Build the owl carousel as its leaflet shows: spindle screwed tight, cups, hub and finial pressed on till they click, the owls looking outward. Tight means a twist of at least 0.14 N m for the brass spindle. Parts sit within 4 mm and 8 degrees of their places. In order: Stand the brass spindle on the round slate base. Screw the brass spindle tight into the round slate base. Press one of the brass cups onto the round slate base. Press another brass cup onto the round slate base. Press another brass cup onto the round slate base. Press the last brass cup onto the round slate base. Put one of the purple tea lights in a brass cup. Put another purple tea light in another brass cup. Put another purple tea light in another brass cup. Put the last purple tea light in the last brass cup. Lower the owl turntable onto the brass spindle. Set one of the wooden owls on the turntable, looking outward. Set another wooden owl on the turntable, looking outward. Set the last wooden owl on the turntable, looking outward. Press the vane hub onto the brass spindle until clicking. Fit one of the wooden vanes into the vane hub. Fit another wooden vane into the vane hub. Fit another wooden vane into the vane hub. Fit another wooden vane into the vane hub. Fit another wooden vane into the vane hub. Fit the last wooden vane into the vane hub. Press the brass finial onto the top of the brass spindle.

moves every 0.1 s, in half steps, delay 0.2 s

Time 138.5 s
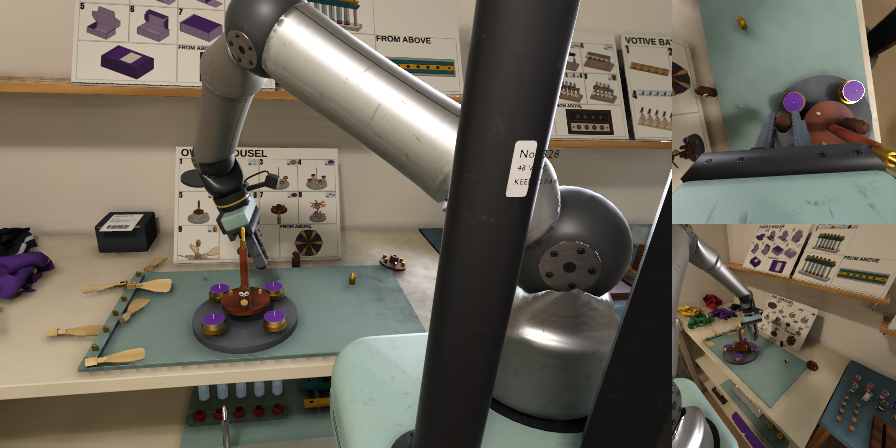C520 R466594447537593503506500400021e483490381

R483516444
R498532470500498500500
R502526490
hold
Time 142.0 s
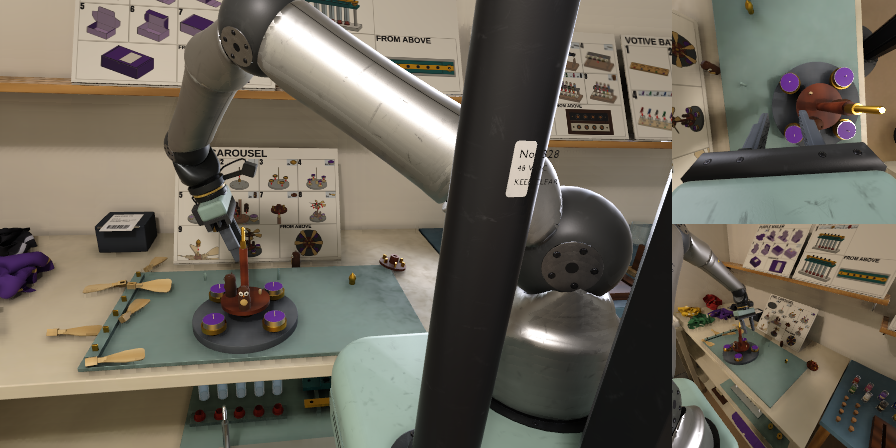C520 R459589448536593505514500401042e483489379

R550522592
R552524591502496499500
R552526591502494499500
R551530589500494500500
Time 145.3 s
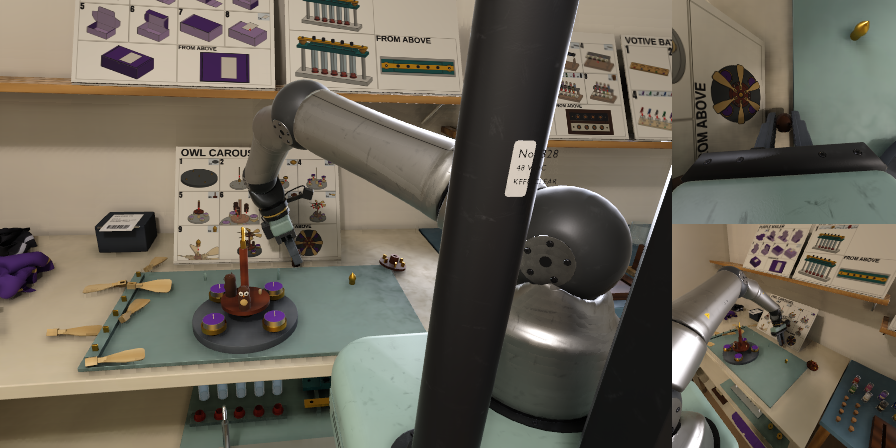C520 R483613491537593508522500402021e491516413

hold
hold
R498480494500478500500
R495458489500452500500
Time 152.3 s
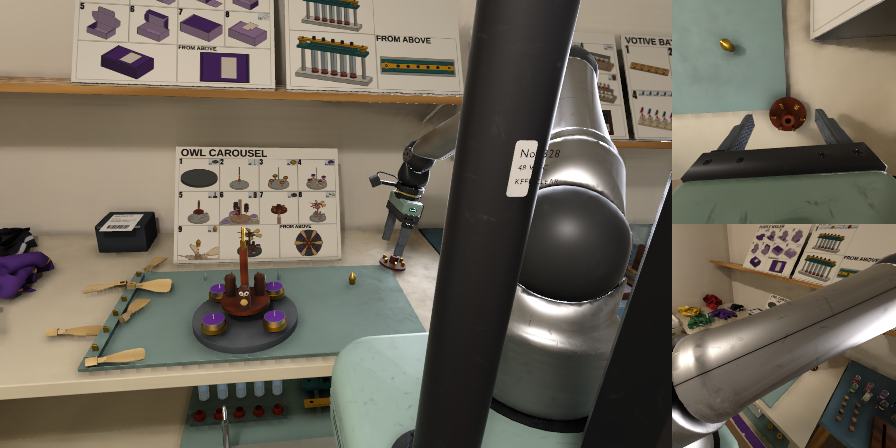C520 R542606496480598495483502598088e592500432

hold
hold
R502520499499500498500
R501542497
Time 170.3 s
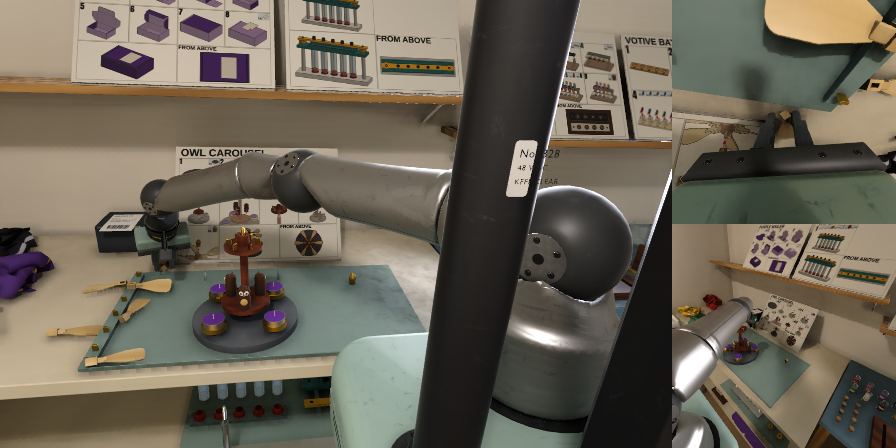C520 R403618483478589540412500453022e491542415

hold
hold
hold
R500500500500500500497
hold
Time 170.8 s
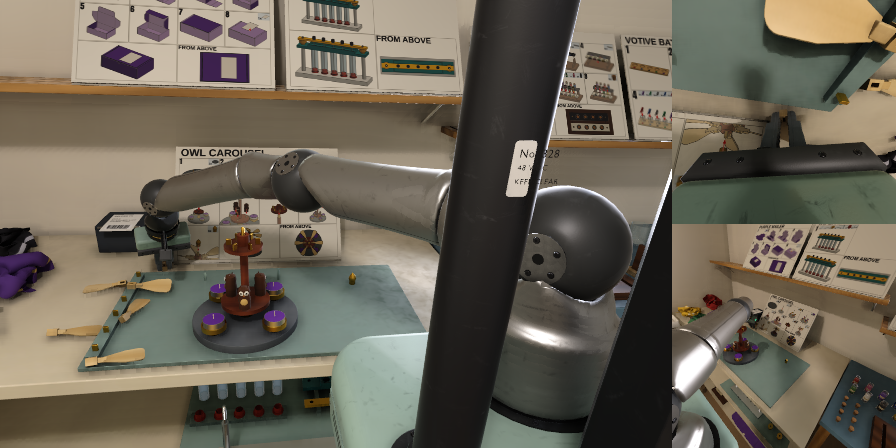C520 R402618483478589541412500453010e491542415

hold
R500476500
R500458500
R501466502
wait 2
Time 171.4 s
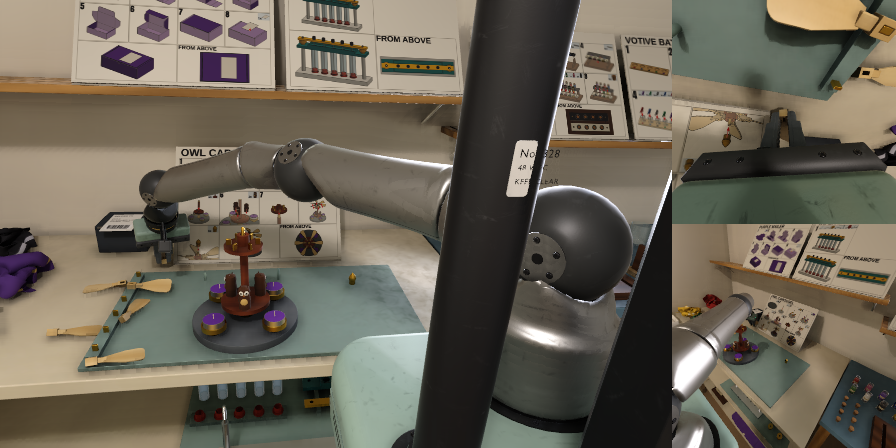C520 R403612483478589541412500453010e492538416

R499500498
R500500496
R503496477500504500500e514474512
R509490455500510500500e520450516
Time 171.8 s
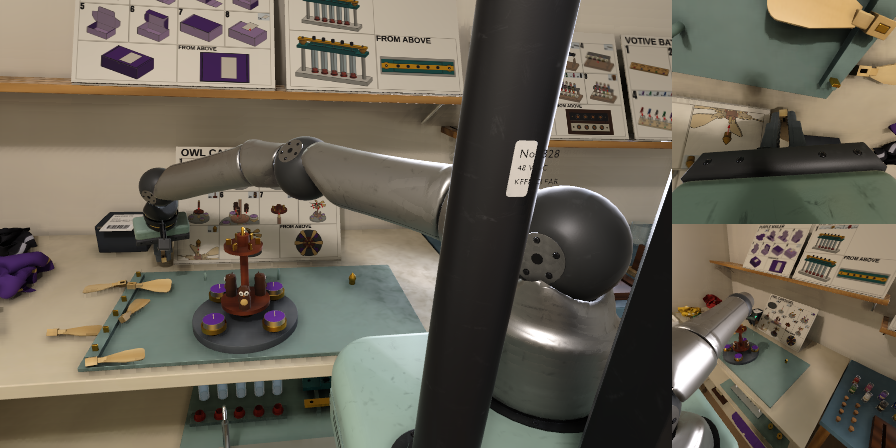C520 R402612483478589541412500453010e492537416

R527482436499516498500
R546476428497522499500
R567462439497528499500
R579448451497530497500
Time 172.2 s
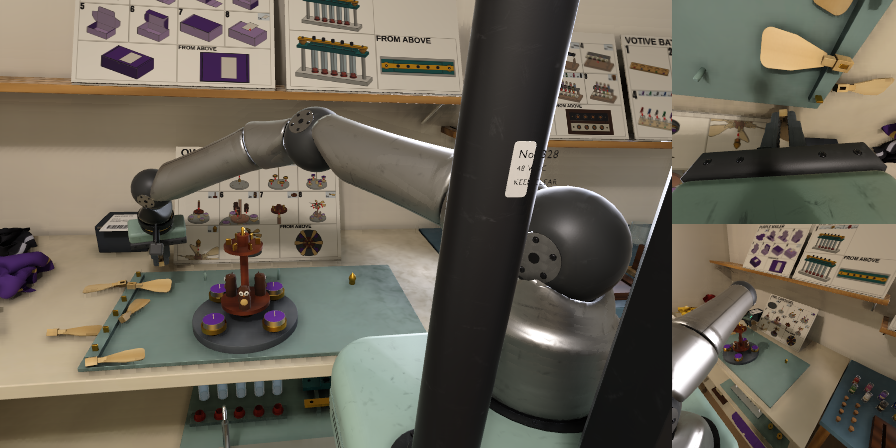C520 R406609472482589543408500461010e495526419

R586440457495532498500
R586440457496534500500e545412494
R584440458497534499500e545420489
R582438457497534497500
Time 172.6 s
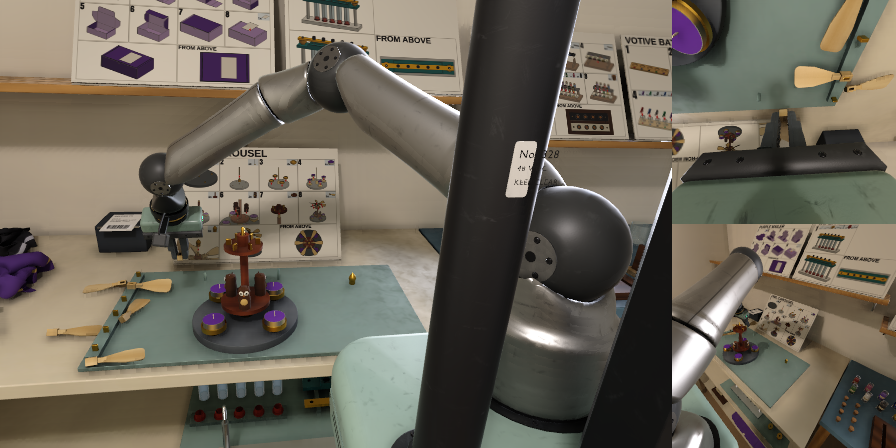C520 R424598461492589544401499483010e504503419

R582438457497536497500
R583440456497534499500
R581440455496532500500
R580438453496530500500
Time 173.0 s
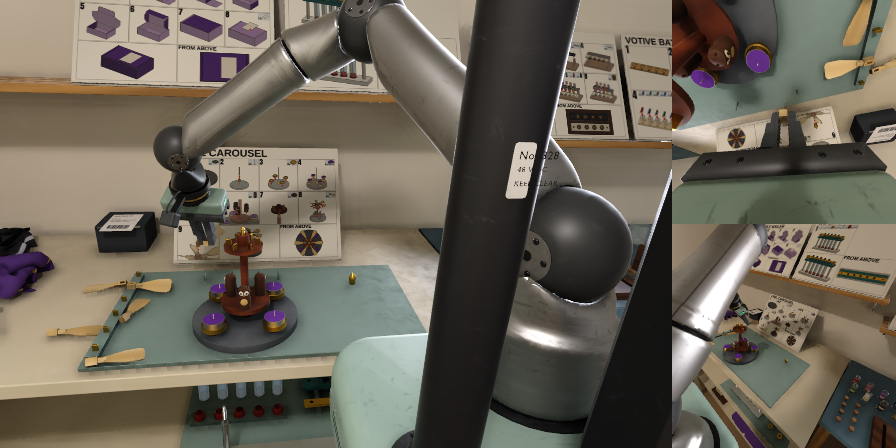C520 R442585451503590543400499509010e514485415

R577438452497528499500
R573446452497524499500
R554476464497516499500
R532506478497510499500
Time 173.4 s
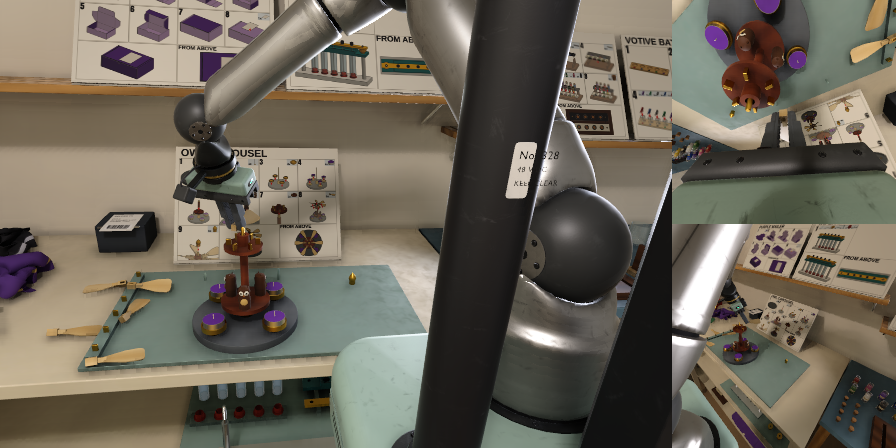C520 R460571441512591540405499530010e525469407

R513512490
hold
hold
hold
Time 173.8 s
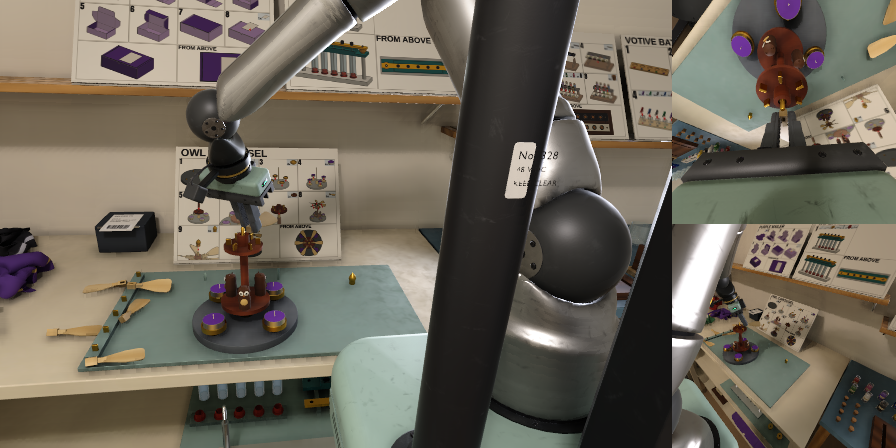C520 R466571436515591538407500536010e529464402

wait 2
R500504500e501504508
R500506500
R501508502
R500508500
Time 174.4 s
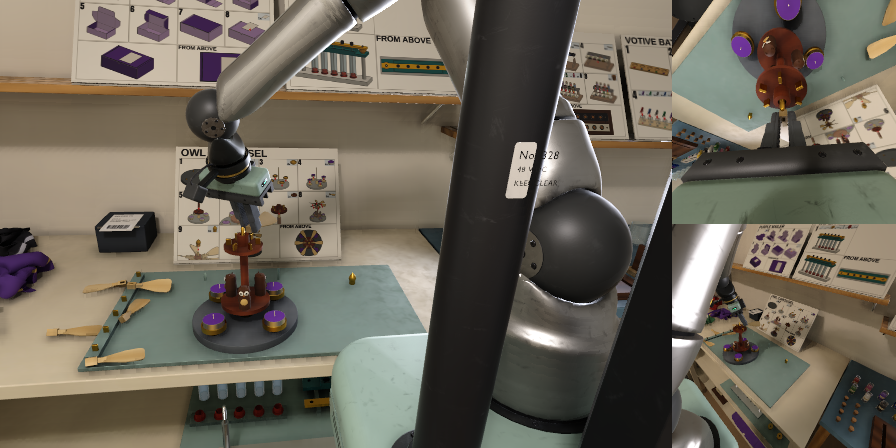C520 R466571436515591538407500536010e529464403

hold
hold
hold
R500506500
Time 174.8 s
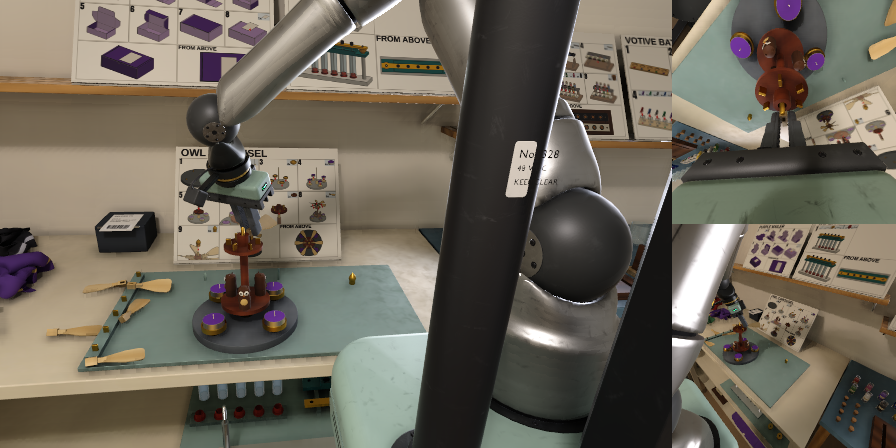C520 R466573436515591538407500536010e529465404

R500510500
R500512500
R500510500
hold
hold
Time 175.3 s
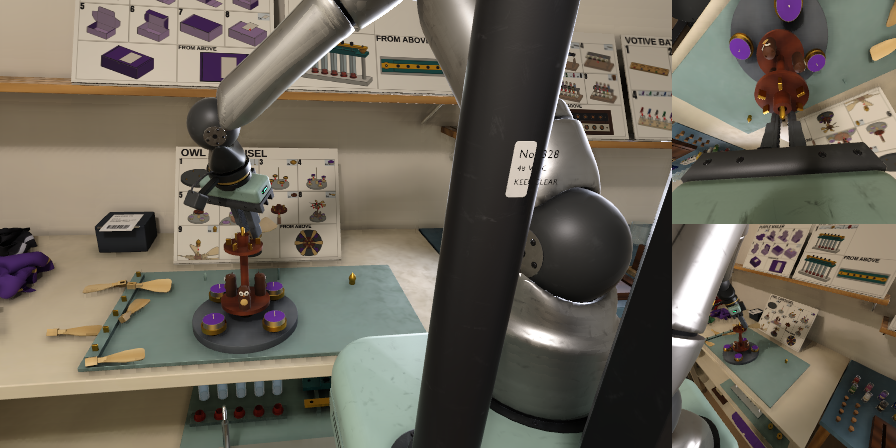C520 R466575436515591538407500536010e528466405

R500500500500500500514
R500500500500500500507
hold
hold
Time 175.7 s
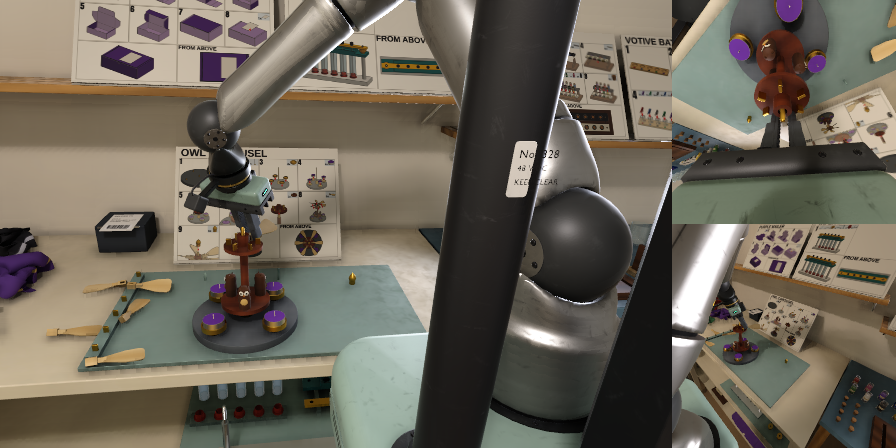C520 R466575436515591538407500536022e528466405

hold
hold
R496478500498502501500
R483458501496504502500
R447464503492512508500
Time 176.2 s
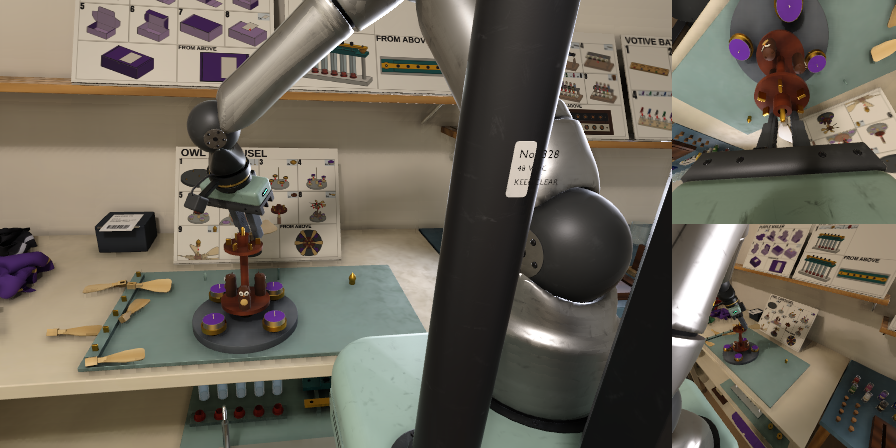C520 R466575436515591538407500536017e528466405

R412486507488520512505
R397512513483524516500
R399532517483526520500
R401544523482530525500
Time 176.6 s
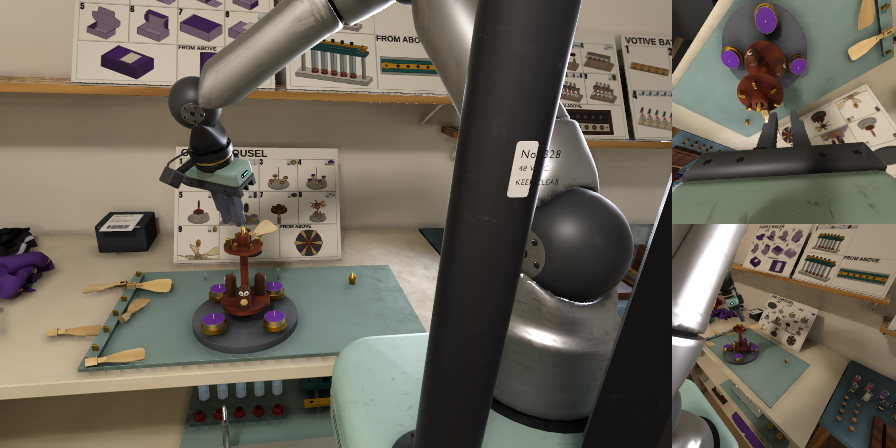C520 R455569437513594532410497544022e525469406

R403550526483532527500e458578540
R405556527485534530500e461580536
R406558529485534532500
R406558529489532531500
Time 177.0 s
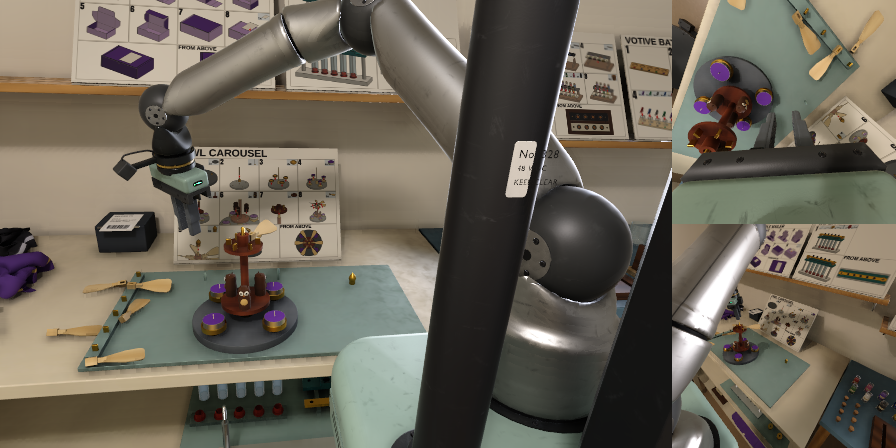C520 R433577442502599517423491564022e514485415

R407558533492532532500
R407558533494532531500
R410558534495530530500
R409558532497528529500
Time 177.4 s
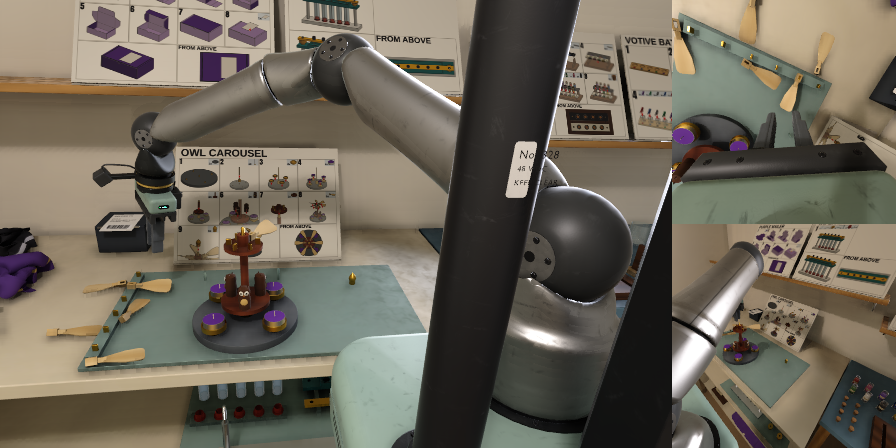C520 R412590448482598509445482582022e504502419

R416560532500524526500
R437554525502516519500
R463544516501510513500
R483524507
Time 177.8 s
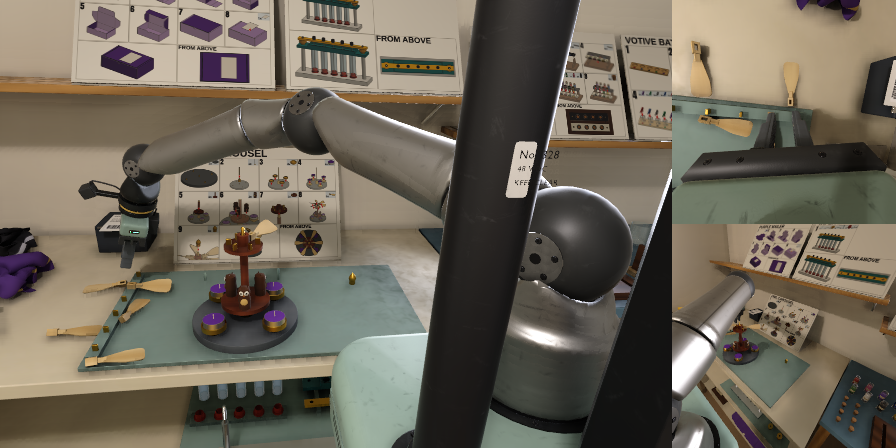C520 R393603455465593512468476592022e494521417

hold
R498500501
hold
hold
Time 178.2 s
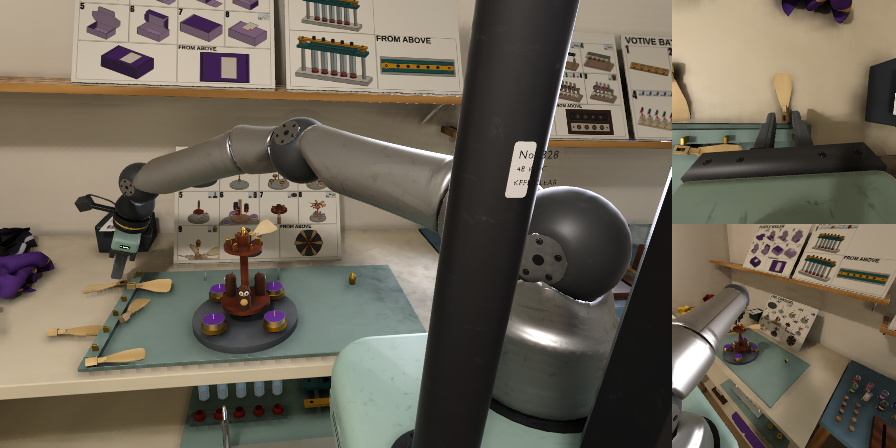C520 R388609457461591514473475593022e490529415

R500516504498500501503
R498534510
R495542509497500499495
R496536506
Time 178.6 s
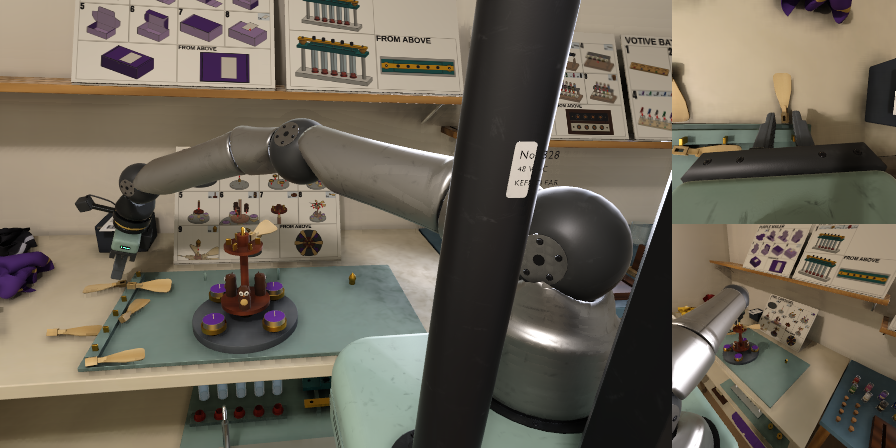C520 R388610458460591513473475593025e490531415

R498522505
hold
R500500500
hold
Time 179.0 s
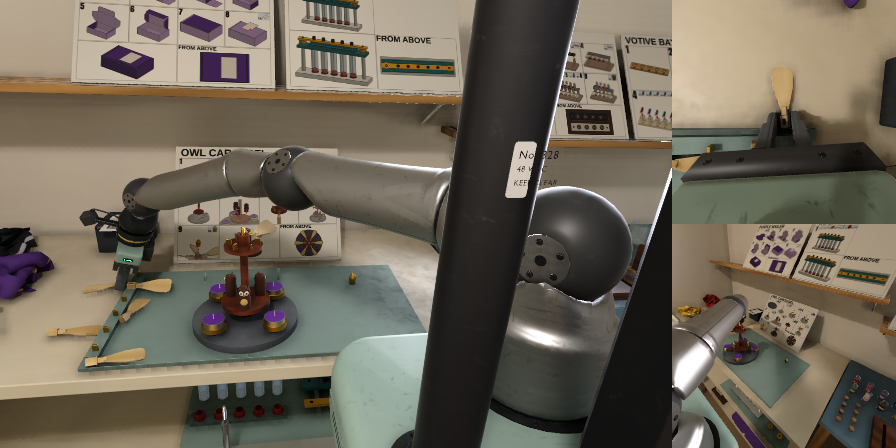C520 R387617459461591512473476593020e487540412

hold
hold
R500500500500500500487
hold
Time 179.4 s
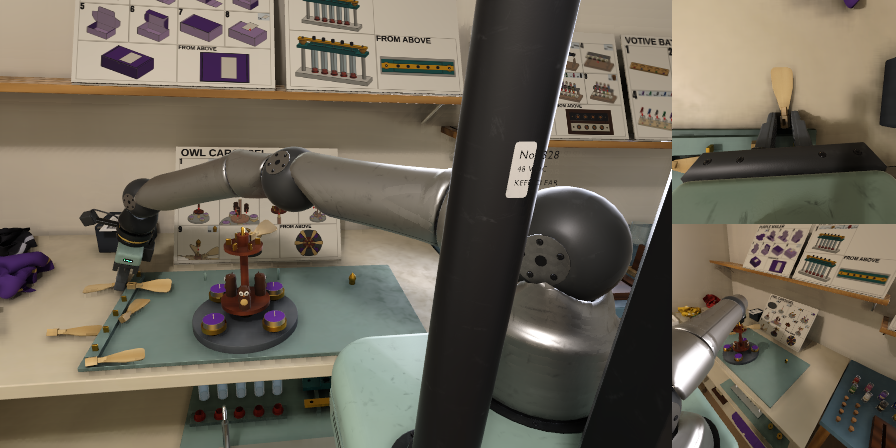C520 R387617459461591512473476593020e487540412

R500500500
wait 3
R500476500
R500456500
R500466500
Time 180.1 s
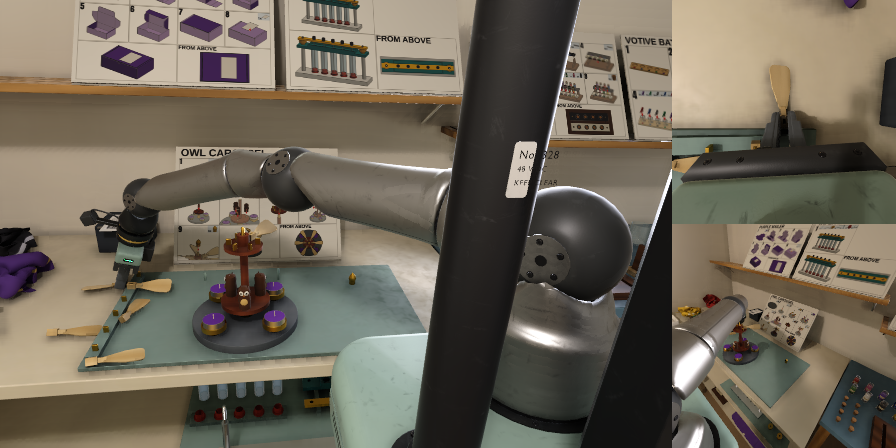C520 R387617459461591512473476593010e488540412

hold
hold
hold
R516488491498502501500
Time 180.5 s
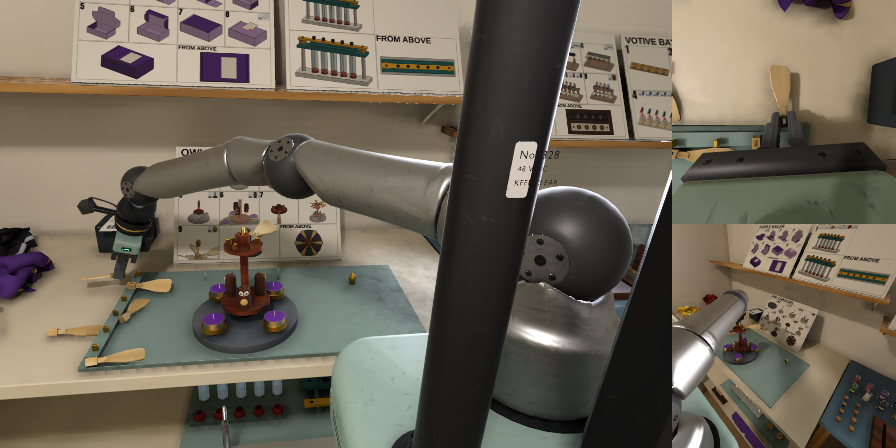C520 R387611459461591512473476593010e488535413

R534476479
R558458469496502500500e560400544
R572452459493504499500e568394538
R577448456492504497500e566394522
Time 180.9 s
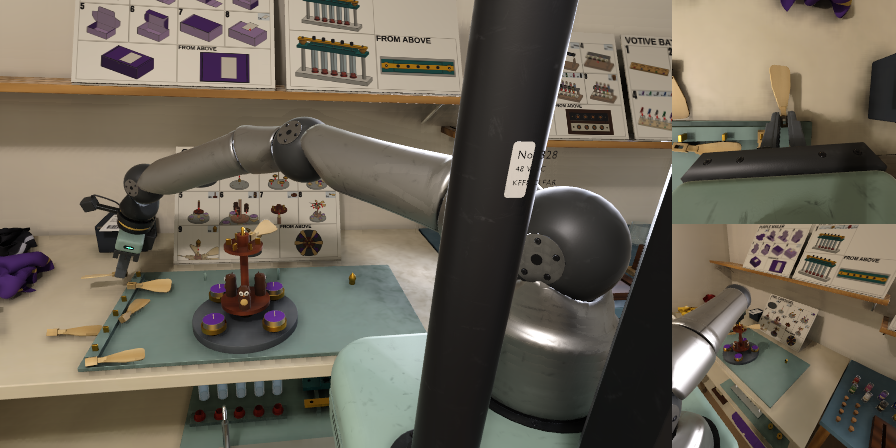C520 R390609457460591512474476594010e493527417

R578448454490504498500e563402510
R578448454490504496500e564410503
R580446453490504496500e565418499
R577446452490504498500
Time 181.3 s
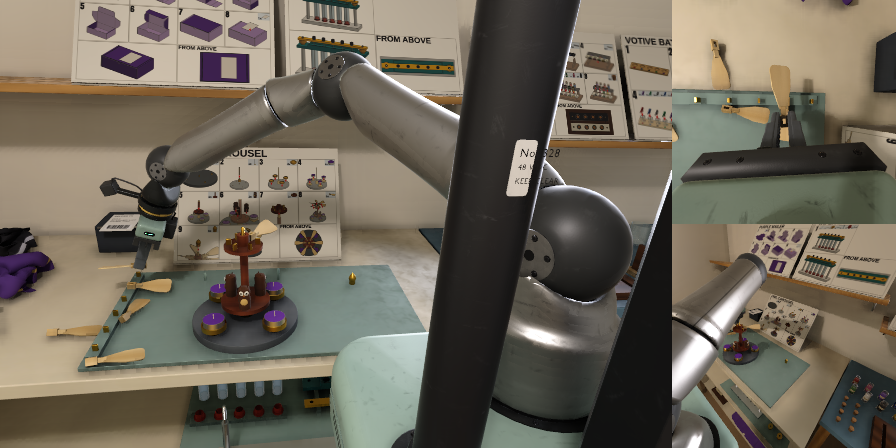C520 R407598448462592508477482596010e507503422

R575448453488504498500
R576446454488506497500
R580446457490506496500
R579444460490504498500
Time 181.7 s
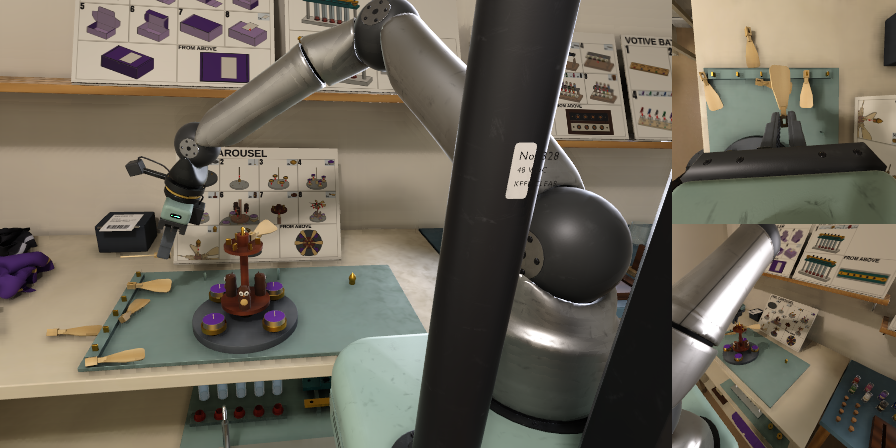C520 R424586437463593503480489597010e522486420

R578444464491502499500
R582446478491502499500
R579454492491504499500
R557482502
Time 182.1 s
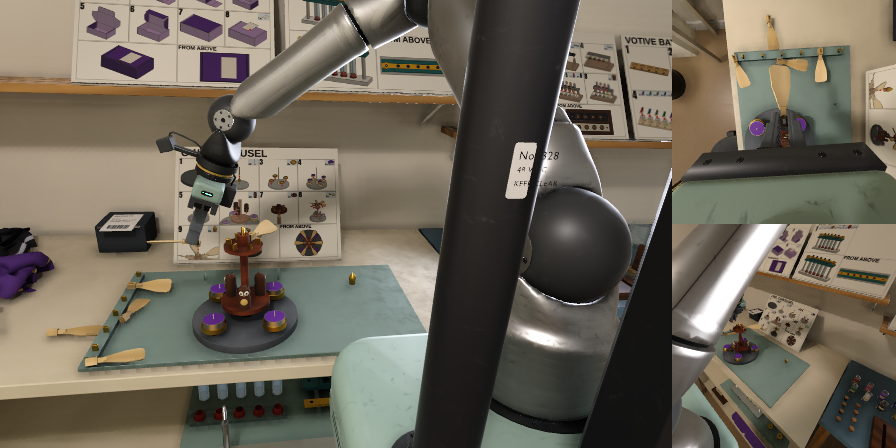C520 R442574429464593498484496599010e538471415

R531510502
R512514502497500499500
hold
hold
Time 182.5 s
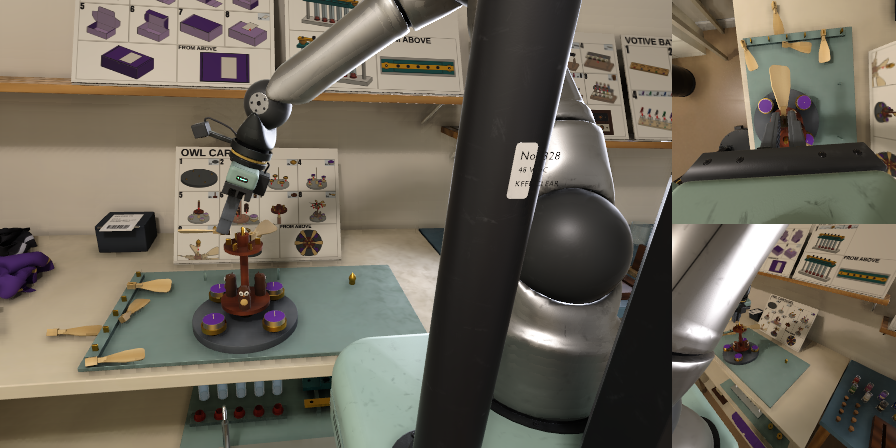C520 R455570428465593496486499599010e550466413

hold
R500504500
R500508500
R498508501
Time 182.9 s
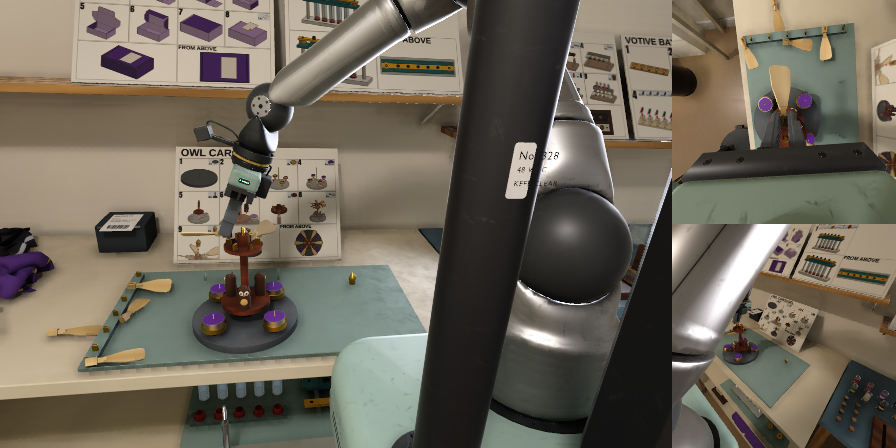C520 R455571428465593495486500599010e550467413

R499506503
R501504502
hold
hold
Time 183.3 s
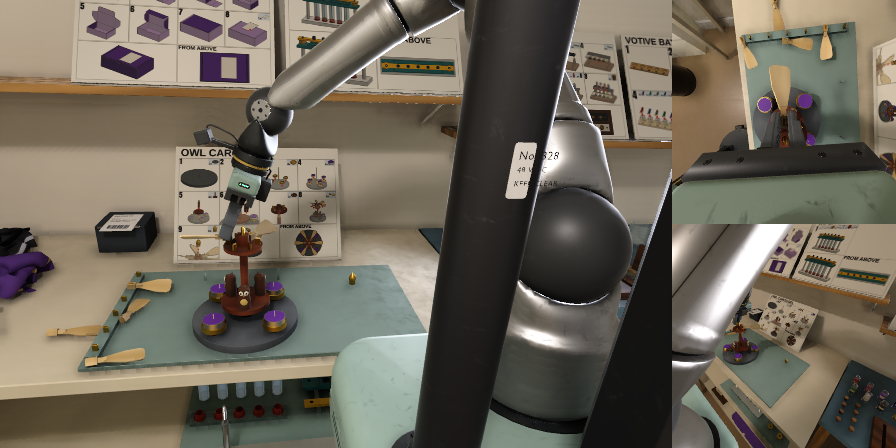C520 R455572428465593495486500599010e549467414

hold
R500504500
R500510500
R500512500
R500510500
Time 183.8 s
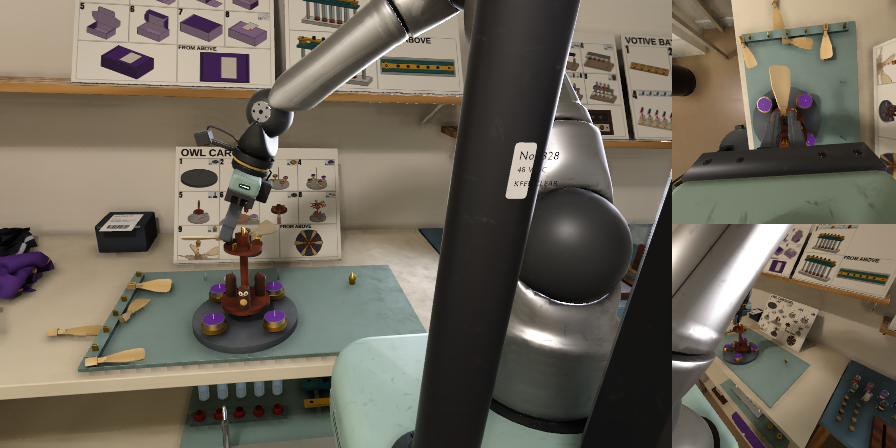C520 R455573428465593495486500599010e549468414

hold
R500502500
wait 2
R500502500500500500507
hold
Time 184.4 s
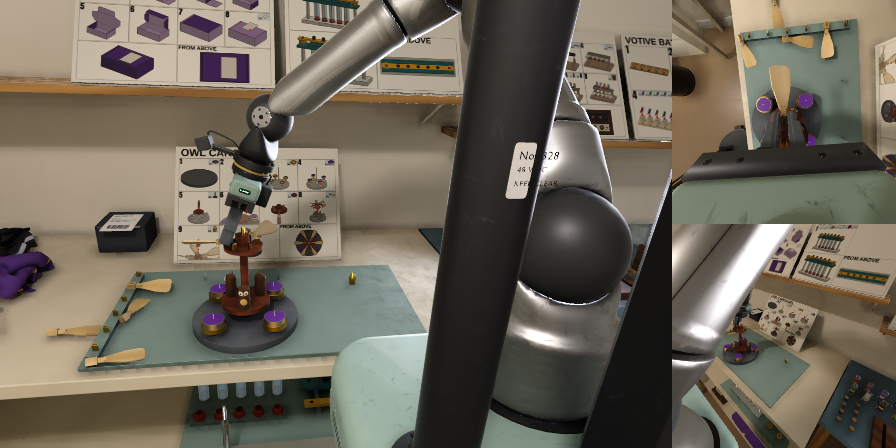C520 R455575428465593495486500599010e548468415

hold
hold
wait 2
R493476499e507498501
R481456495500498500500e506494498
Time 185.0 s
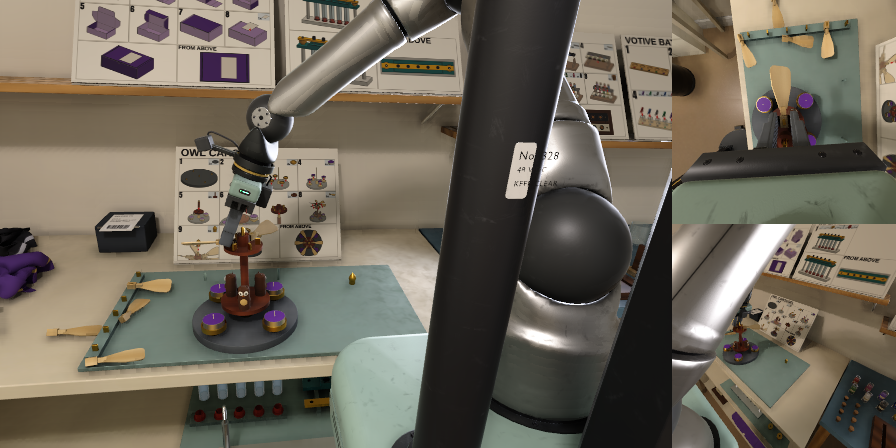C520 R455575428465593495486500599017e548468415

R446462490498498501500e475506502
R410480482494496502505e441524510
R392500481493496503500e423540518
R392512481494496502500e417550520
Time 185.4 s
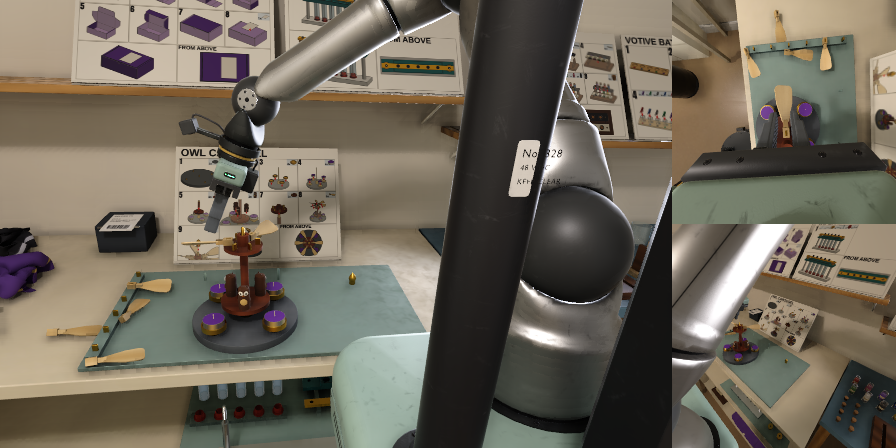C520 R446568426464593493485501599017e547468415

R395528484494496502500
R400542484493496503500
R405552486493496503500
R406558488493496505500
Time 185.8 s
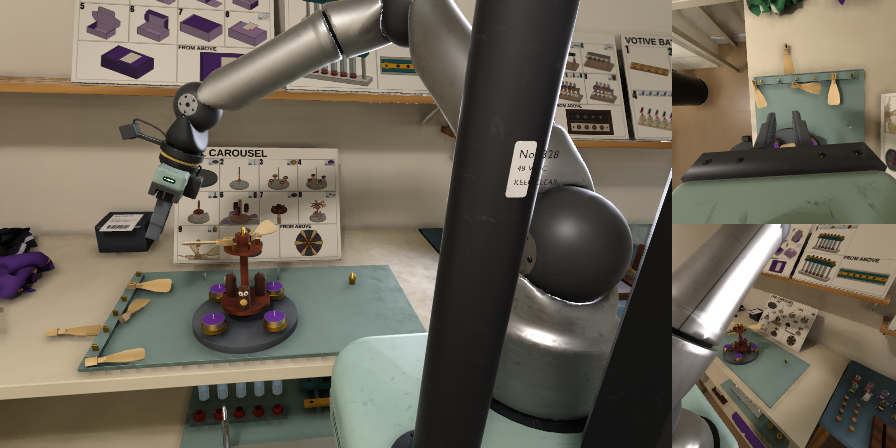C520 R423572422463592487481506598022e529479419

R409564491493496505500
R412566492493496503500
R412566492493496503500
R414568491493496505500
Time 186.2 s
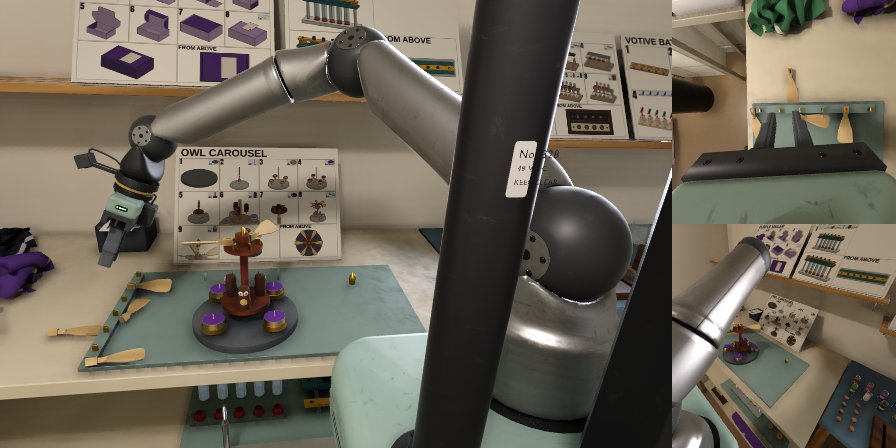C520 R402585420462590480478512597022e511497421

R414570491495496504500
R419568493495498504500
R440562493
R464550498499500503500
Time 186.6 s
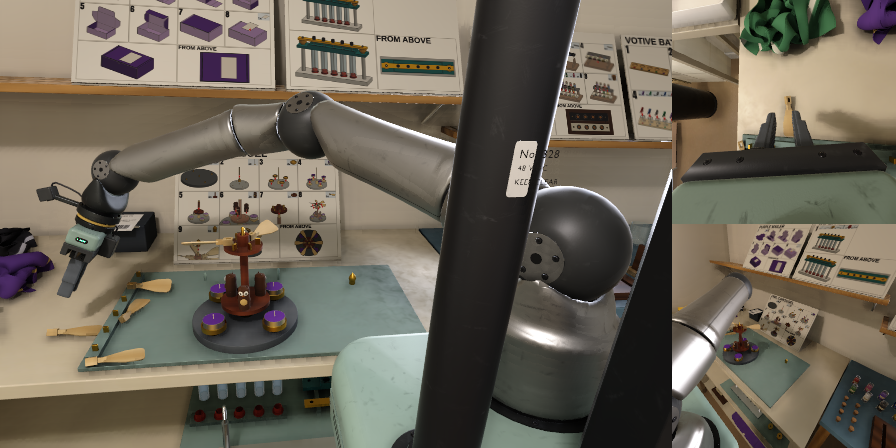C520 R383600418461588474474517595022e493520416

R483526501
hold
hold
R501500502
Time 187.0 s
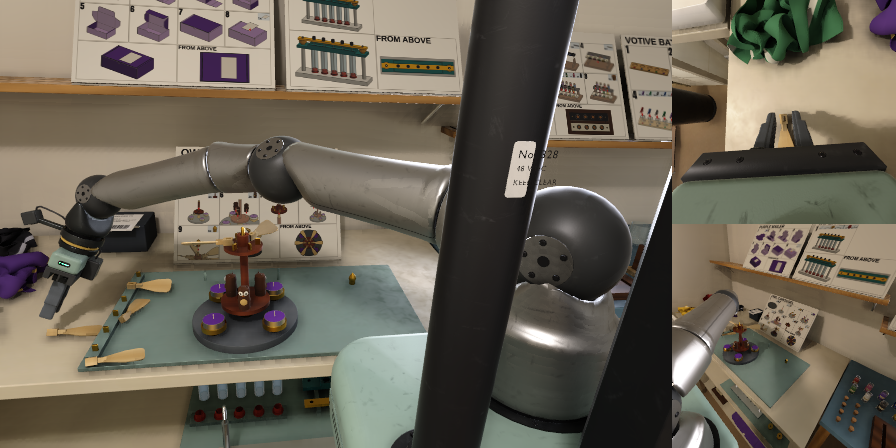C520 R376609417460588473474518595022e484536407

hold
hold
R503518497506498498500
R505536491511498495500
R504542490509500496500
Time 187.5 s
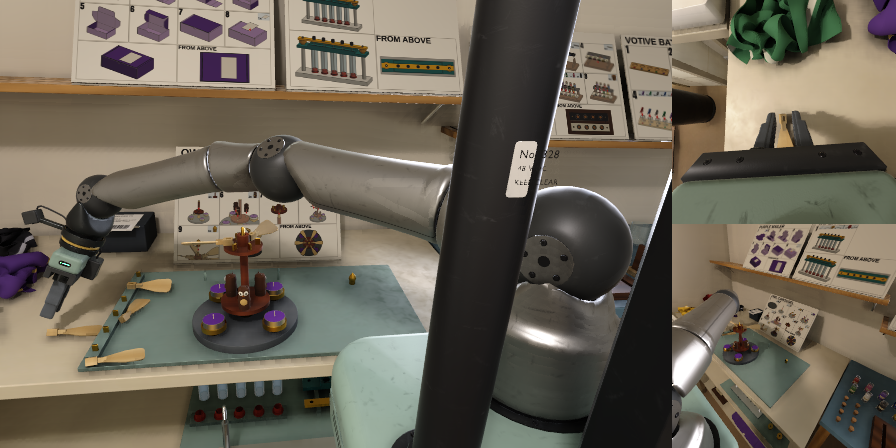C520 R377609417460588474474517595022e484535408

R504536494
R501522497
R500506500
R500500500
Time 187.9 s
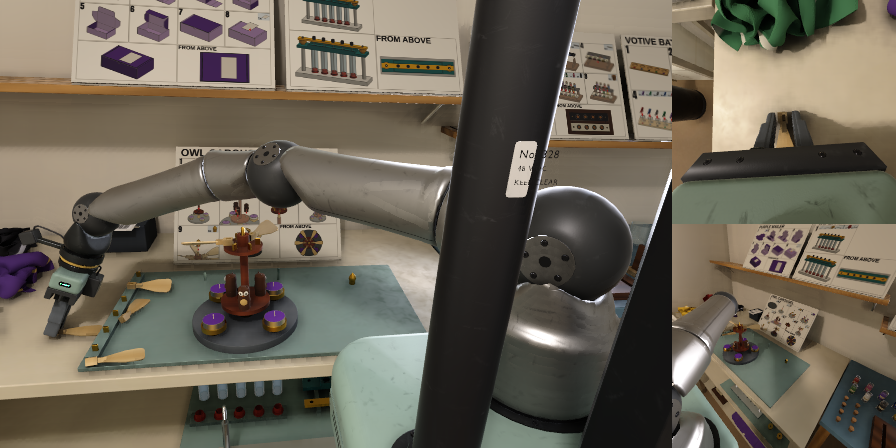C520 R378618415462590478474513596022e483537406

hold
R500500500500500500485
hold
hold
hold
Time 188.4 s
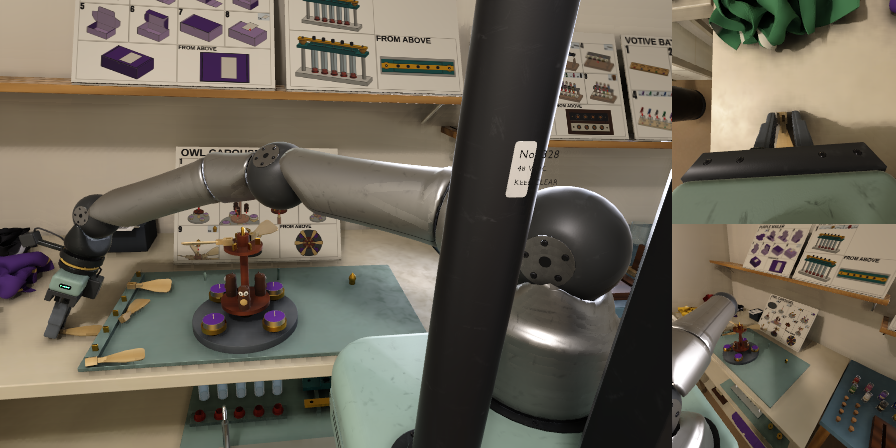C520 R377618415462590478474512596011e483538406

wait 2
R496476500
R493458499
R495468498
R499492498
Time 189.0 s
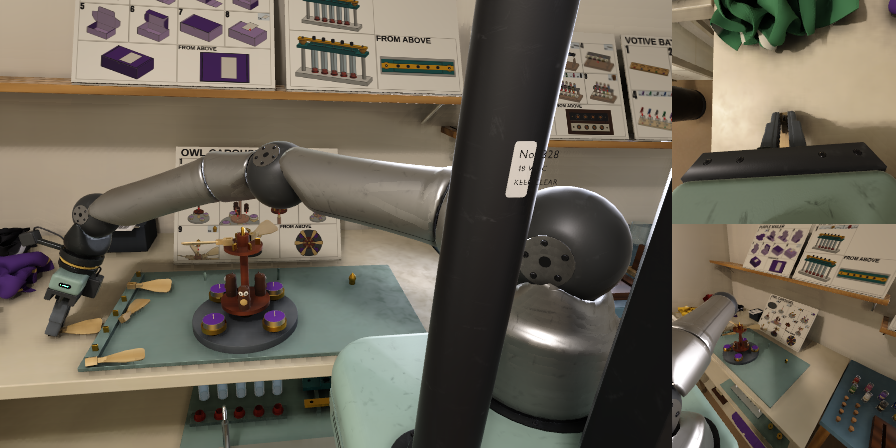C520 R377616415462590478474512596010e483536406

hold
hold
R503476501
R507448501e518460516
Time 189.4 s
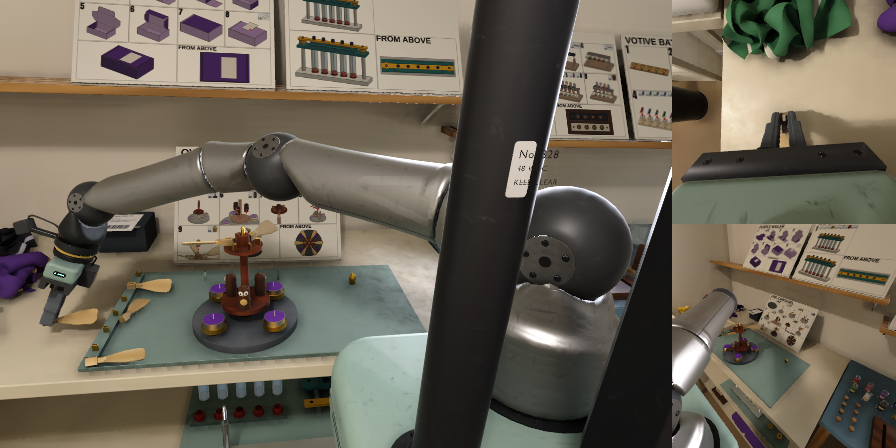C520 R376612415462590478474512596010e483534406

R514420503503502501500e526438526
R516406502e528426521
R519396503
R519396503502502499500
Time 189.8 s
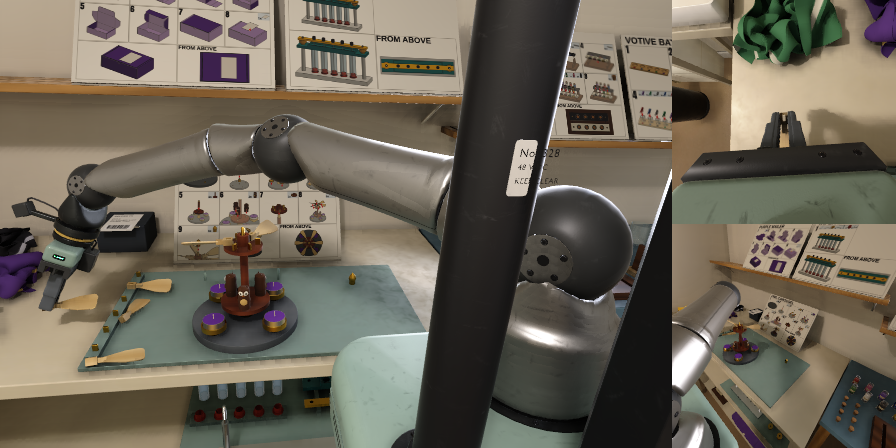C520 R378602415461590479475511596010e486526409

R524398505503502501500
R530400505503502501500
R544408507
R560416509503502501500
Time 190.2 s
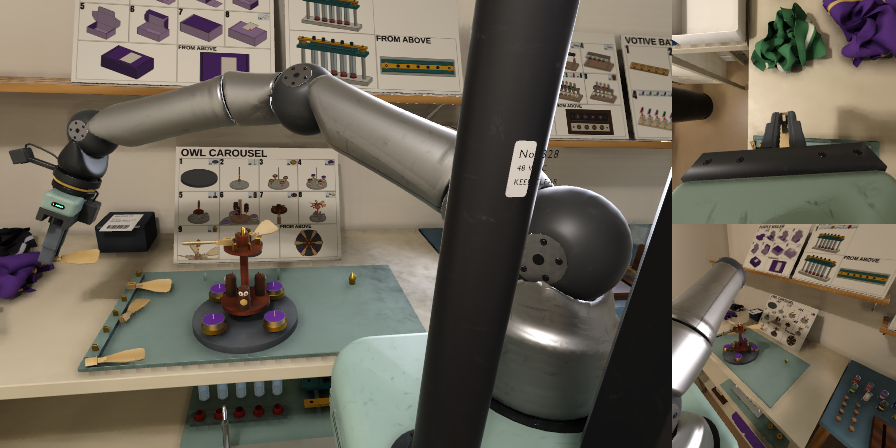C520 R382579416461590482476509597010e493508412

R577432513503504501500e580424520
R589450514503504501500
R596470516
R602484515502502499500
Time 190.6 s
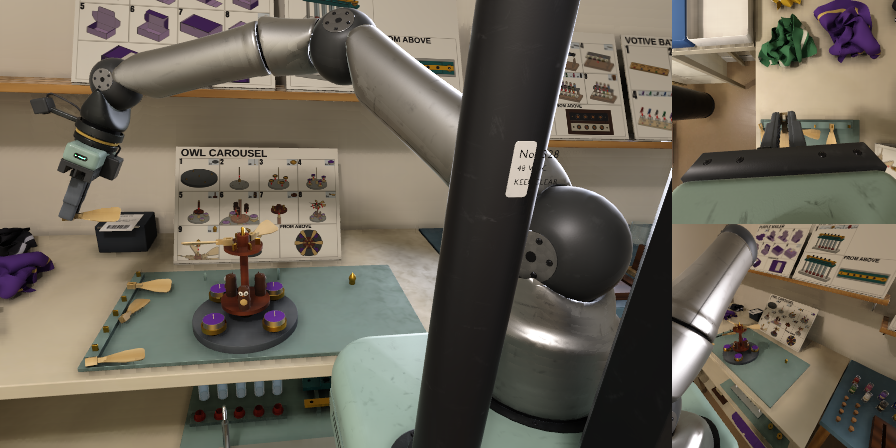C520 R395560418459590485478507597010e507491414

R605494516502504499500
R605498516503502501500
R604500519503502501500
R604502519e590466497
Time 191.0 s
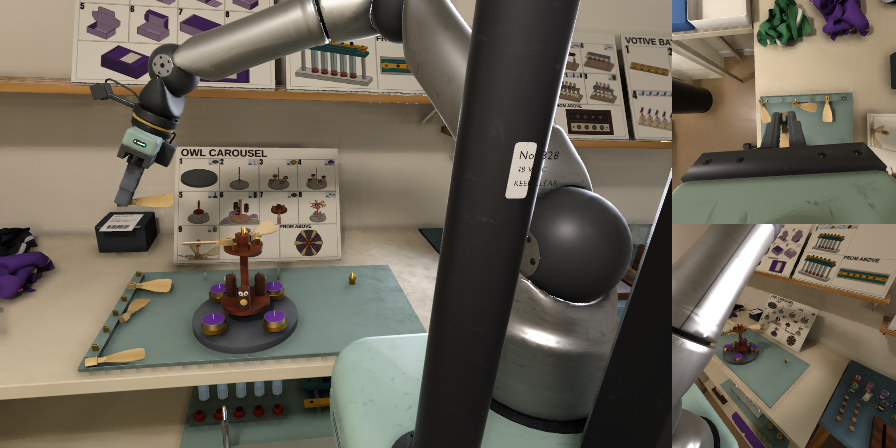C520 R418556422458590488481505598010e528477416

R605502516502502499500e589470495
R605502516503502501500
R602508515503502501500
R600518516500502500500
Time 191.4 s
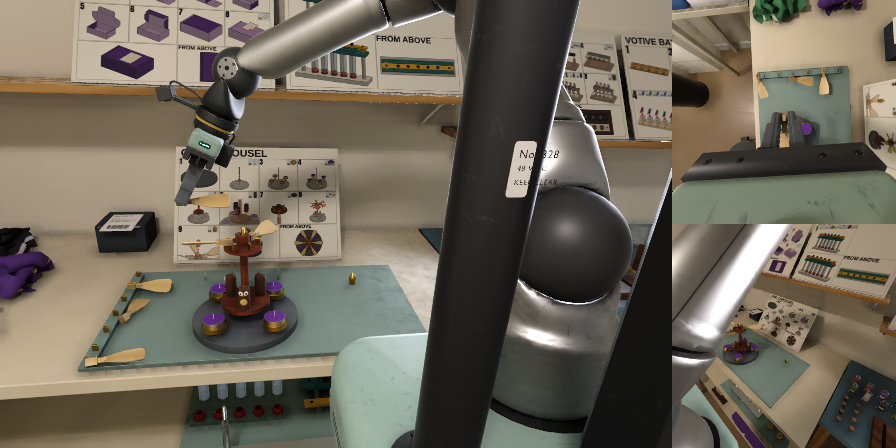C520 R441556426457590490483502598010e548468415

R591536515500502500500
R577554513502502499500
R546560506
R519554503
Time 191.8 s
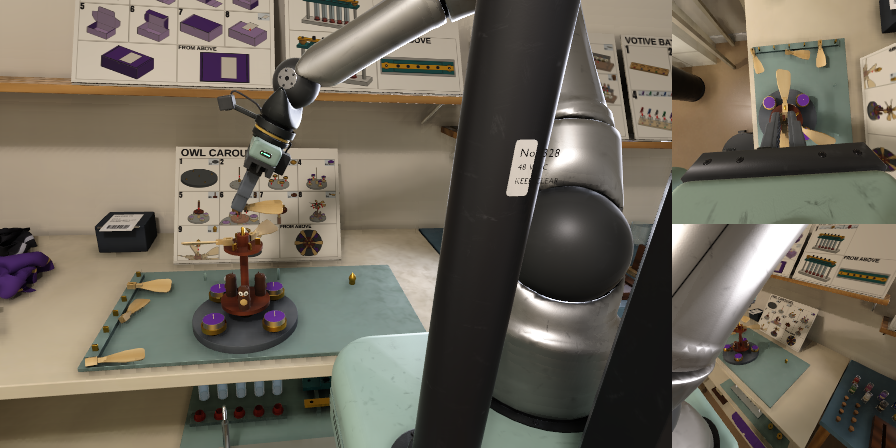C520 R463560429456590492484501599010e565464412

R505532502
R502510499
hold
hold
